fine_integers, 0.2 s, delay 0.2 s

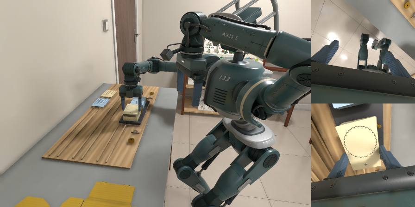R 474 -178 77, 0 1 -100, -93 37 0, 73. L 357 215 309, 0 0 -100, 0 -100 0, 110. Base. Camera 619 759 560, -25 -87 -43, -96 27 2
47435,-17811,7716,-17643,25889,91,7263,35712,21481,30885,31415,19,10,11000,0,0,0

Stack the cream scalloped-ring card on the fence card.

47294,-17823,6108,-17135,26252,86,6266,35713,21481,30882,31414,19,8,11000,9,25,3
